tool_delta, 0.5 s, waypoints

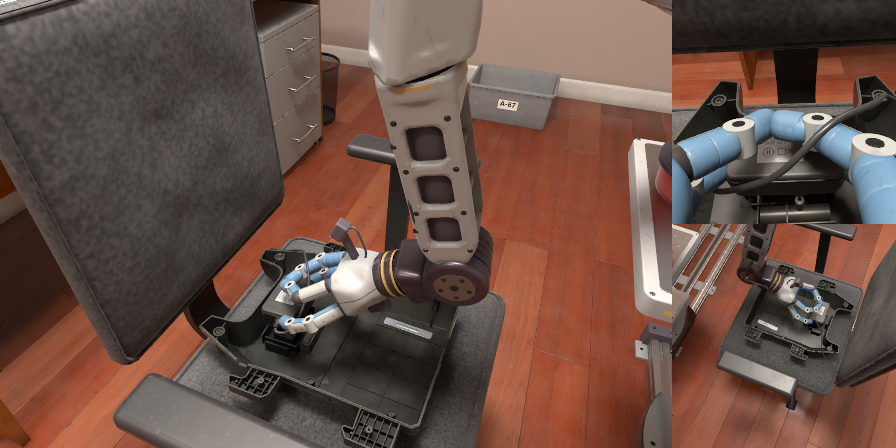R -60 514 502, -80 50 32, 39 4 92, 0, tips 18 -10 143, 18 -1 139, -18 45 146, -18 -46 146. Base. Camera 1085, 0 61 79, 100 1 0

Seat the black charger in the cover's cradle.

R494501506500503500500t500523487i500473479m500442477r500557479
